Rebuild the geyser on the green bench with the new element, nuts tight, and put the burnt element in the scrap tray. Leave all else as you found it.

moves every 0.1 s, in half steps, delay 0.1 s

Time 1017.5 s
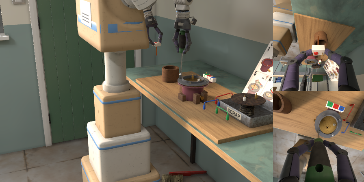C520 R550583624500600500554500416019t500482646i500518646e558475582 L526590707529588461580500560031t500524646i500477646e456518754

R498500496499564498500
R498500496499564498500e503506503
R498500496499566498500
R500500496499566498500
R500500496500564500500
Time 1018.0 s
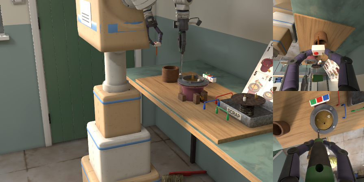C520 R550583624500600500500500400019t500482646i500518646e559477581 L526590707529588461580500560031t500524646i500477646e456517754

R500500496500564500500
R498500496499566498500
R498500496499566498500
R498500496499564498500e502508504
R498500496499564498500
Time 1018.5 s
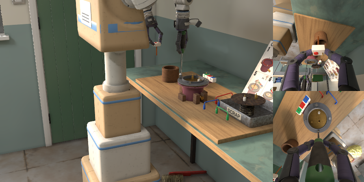C520 R550583624499600500446500416019t500482646i500518646e562480580 L526590707529588461580500560031t500524646i500477646e456518754

R498500496499566498500
R500500496500566500500
R500500496500566500500
R499500494499566498500
R498500495499564498500e501506506
